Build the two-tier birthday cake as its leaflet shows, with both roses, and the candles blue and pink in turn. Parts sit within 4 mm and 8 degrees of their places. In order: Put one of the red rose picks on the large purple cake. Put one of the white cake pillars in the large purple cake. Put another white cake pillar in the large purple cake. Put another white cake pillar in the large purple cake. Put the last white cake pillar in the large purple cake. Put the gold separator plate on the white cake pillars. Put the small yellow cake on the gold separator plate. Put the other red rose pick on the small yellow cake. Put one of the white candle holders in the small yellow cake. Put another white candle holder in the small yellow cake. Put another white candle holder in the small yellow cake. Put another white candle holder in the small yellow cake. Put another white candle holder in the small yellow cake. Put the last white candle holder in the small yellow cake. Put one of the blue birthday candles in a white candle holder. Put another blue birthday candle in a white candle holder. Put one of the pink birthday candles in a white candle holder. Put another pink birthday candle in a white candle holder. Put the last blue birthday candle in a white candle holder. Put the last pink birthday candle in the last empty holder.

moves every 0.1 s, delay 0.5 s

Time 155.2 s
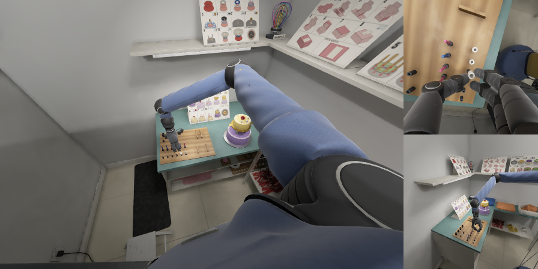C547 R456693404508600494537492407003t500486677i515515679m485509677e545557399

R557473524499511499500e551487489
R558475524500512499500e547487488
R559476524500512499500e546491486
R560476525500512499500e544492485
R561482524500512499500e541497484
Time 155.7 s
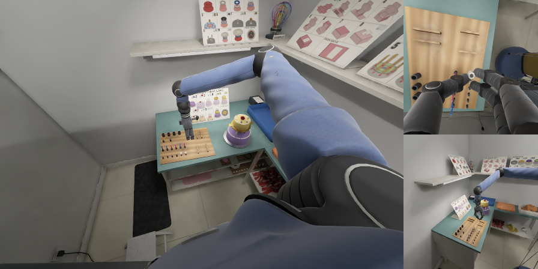C547 R485672417506600493522492403003t500487677i515515679m485509677e579544397

R560480526500512499500e540494483
R561483525500511499500e534496484
R561484525500510499500
R560486524500508499500
R560489524500507499500
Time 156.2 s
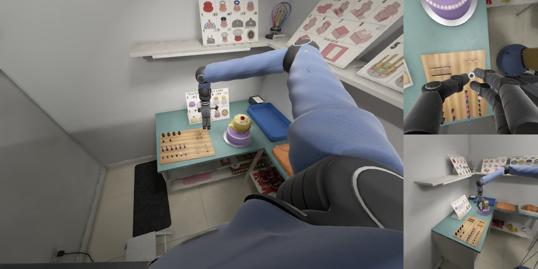C547 R513661429505599491503491400003t500487677i515515679m485509677e599539391

R557491523501506499500e520499488
R549496520e510491493
R539501516501501499500e505492496
R523507509e499501501
R510512503e498506502
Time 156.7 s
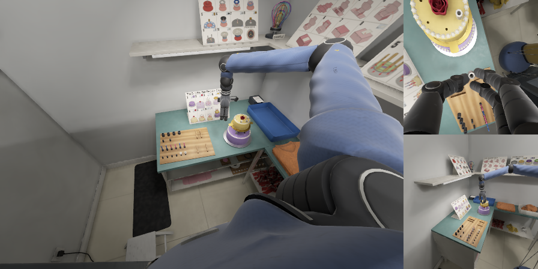C547 R544653443503599490484490402003t500487677i515515679m485509677e618537381

R501509500
hold
hold
hold
hold
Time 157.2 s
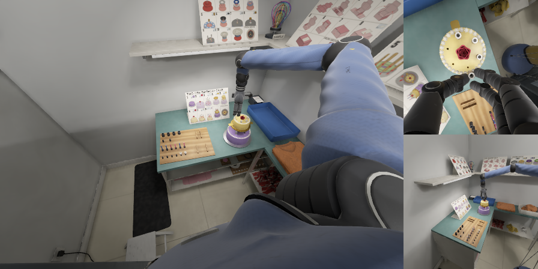C547 R568654453503599490479491403003t500487677i515515679m485509677e625535377

hold
R498498497
hold
hold
hold
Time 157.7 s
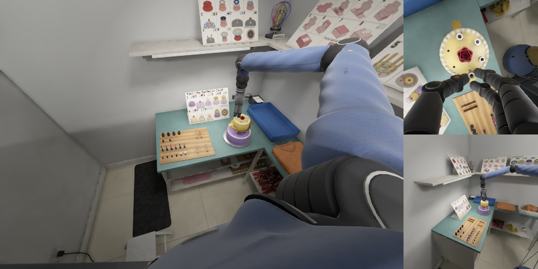C547 R568655453503599490479491403003t500487677i515515679m485509677e625535377

hold
R500500499
R500503500
R500504500
R500504499
R500503499
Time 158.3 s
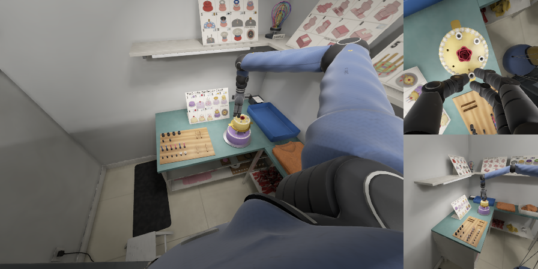C547 R568655453503599490479491403003t500487677i515515679m485509677e625535377

R500503499
R499503498
R499503498
R499503498
R500503498
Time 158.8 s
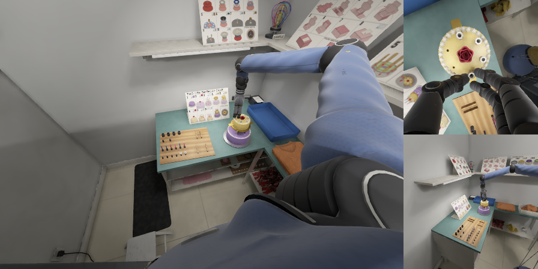C547 R568658453503599490479491403003t500487677i515515679m485509677e624536378

R500503498
R500503498
hold
hold
hold
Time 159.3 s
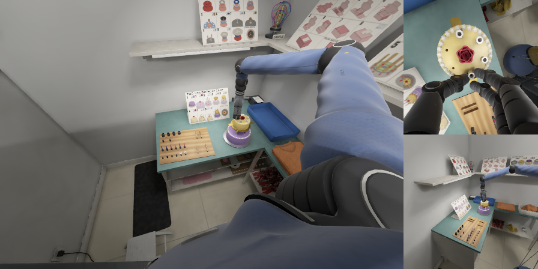C547 R568660453503599490479491403003t500487677i515515679m485509677e624537378

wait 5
R499497499t500502499i500497499
Rt500501500i500499500
Rt500499500i500501500m500501500
R500498498t500497500i500502500m500503500
R500496498t500496499i500504499m500505500
R500494498t500493499i500506499m500508500
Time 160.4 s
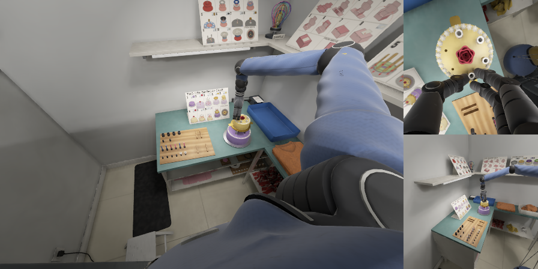C547 R568662453503599490479491403003t500487677i515515679m485509677e624538378

R499487498t500490500i500509500m500513501
R497481497i500506500
R488481493i500503500
R475485487
R459492481499499500500m500502500
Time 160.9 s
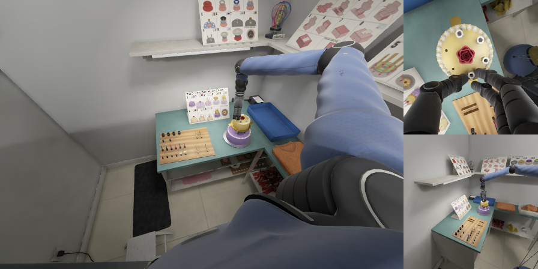C547 R568661453503599490479491403012t500482676i515519678m485513677e624538378

R448499476499498500500m500501500e480499512
R442505473500496500500e474500515
R441507472500494500500e471501516
R441510472500493500500e468504517
R442512472499492501500e466506517
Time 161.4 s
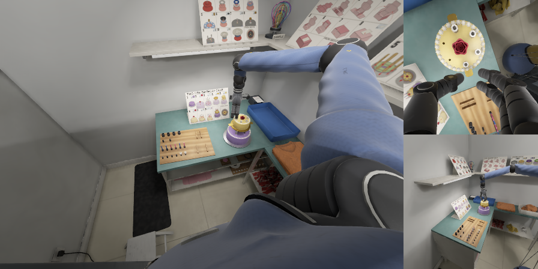C547 R561654450503600491479492403028t500474677i515525678m485524678e624536378

R442514472499491501500e464507517
R442514473500490501500e463508516
R442516473500489501500e460509516
R443517473500489501500e457510515
R443519473500490501500e453511515
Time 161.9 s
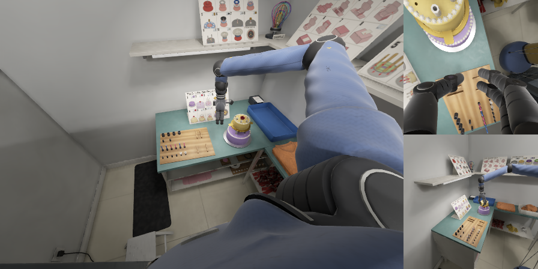C547 R528659435505599491490491401028t500474677i515525678m485524678e608536387

R445522473500490501500e452515512
R444523473500490501500e450516512
R446528473500490501500e450521509
R447527476500492501500e450519508
R451534475500493500500
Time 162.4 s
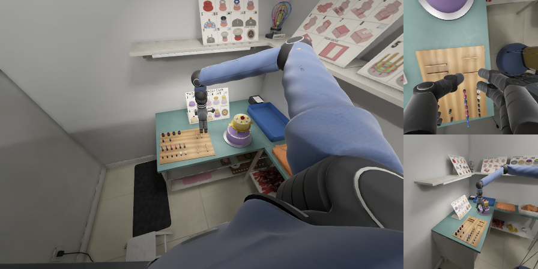C547 R499669422506599491509491401028t500474677i515525678m485524678e586539395

R455535478500494501500
R461541480500495501500
R472540486
R483535491501499501500e476524498
R494527496501499501500
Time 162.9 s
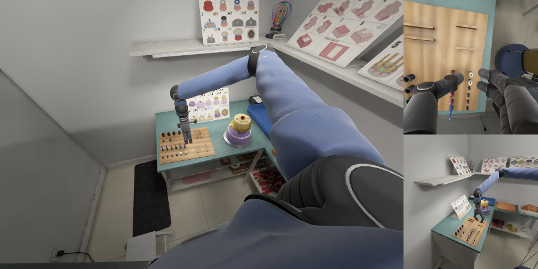C547 R471684409508599492524490404028t500474677i515525678m485524678e559548399

R499518498
R500509498
R499501499
hold
hold
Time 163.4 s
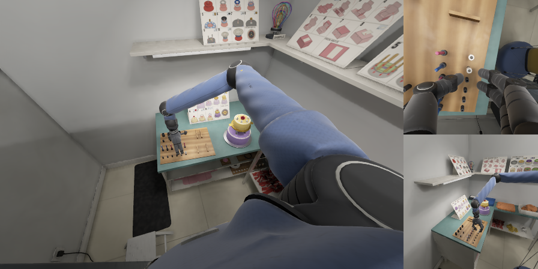C547 R459702403508599492529490405028t500474677i515525678m485524678e544560399

hold
hold
R501499499
hold
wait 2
R499505499t500505500i500494500m500495500
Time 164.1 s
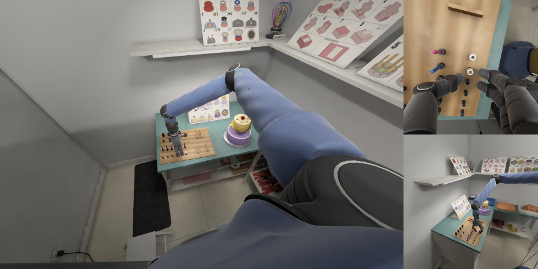C547 R458706403507599492530491405028t500474677i515525678m485524678e543563399

R499511499
R500513498t500505500
R500509498t500505500i500494500m500495500
R500504499t500505500i500494500m500495500
Rt500505500i500494500m500495500
Rt500505500i500494500m500495500
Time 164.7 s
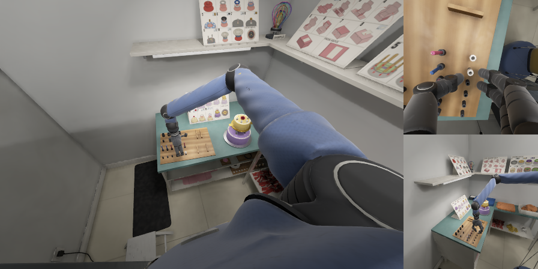C547 R459707404507599492530491405027t500475677i515524678m485524678e543563398

Rt500505500i500494500m500495500
Rt500500499i500499499m500495500
Rt500499499m500495500
Rm500495500
R500497498t500505499i500495499m500499499
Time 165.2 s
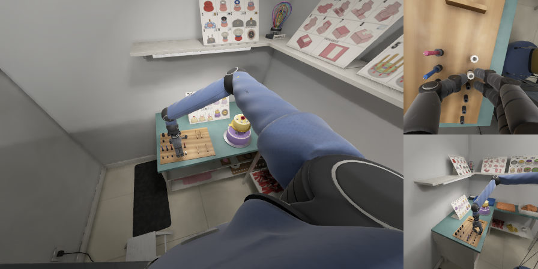C547 R459712404507599492530490405010t500483677i515515678m485516678e542566398

R500489498t500507499i500494499m500500499
R500479499
R505465502
R513456505500502499500t500504498e517473503
R525451511500506499500e530468502
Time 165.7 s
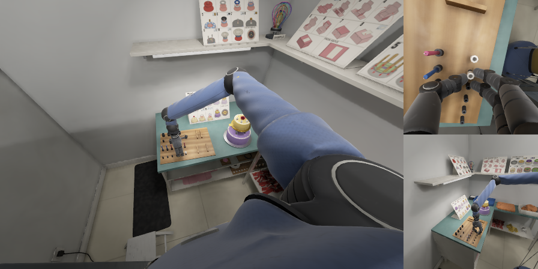C547 R459712404507599492530491405006t500483677i515514678m485509678e542566398

R537452517500510499500
R547456522499516500500
R551461524499521500500
R553466525499526499500
R555470525500530499500
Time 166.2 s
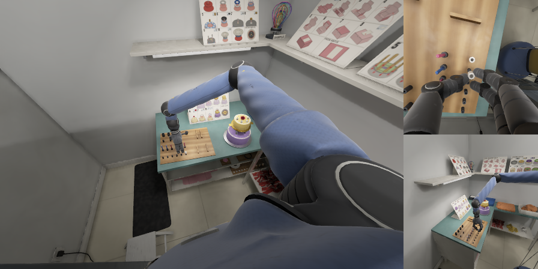C547 R461699405507599493529491405003t500486677i515514679m485509677e548558399

R555472525500534499500e554490487
R557474526500537499500
R556476526500538499500
R557477526500539499500
R558479527500540499500e548499480
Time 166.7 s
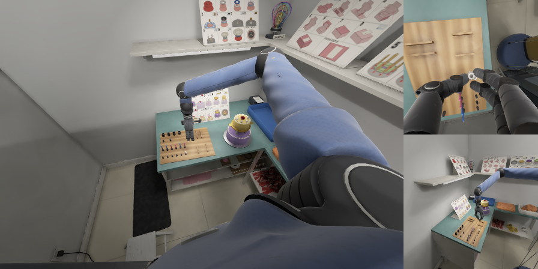C547 R484677416504599491498491400004t500486677i515514679m485509677e575547397

R559481526500540499500e542497480
R559481527500539499500
R558481527500538500500
R558485526500536500500
R560485527500534499500
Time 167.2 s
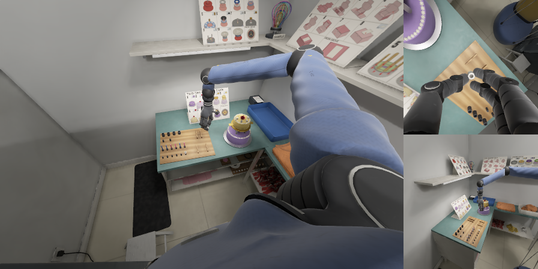C547 R514664431498599490437491423004t500486677i515514679m485509677e604543389

R559486527500530499500e522500485
R559488527501526499500e517499487
R558490527501521499500e514499490
R555493525501516499500e508500494
R548497522501510499500e502495498
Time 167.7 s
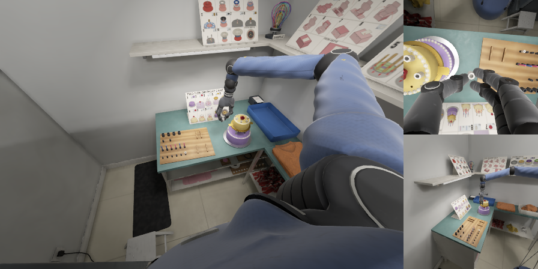C547 R544656446491599493402490482004t500486677i515514679m485509677e626544377

R537503516500505499500e498497502
R521507510e494502505
R508510503e494502505
R501509499501500499500
hold
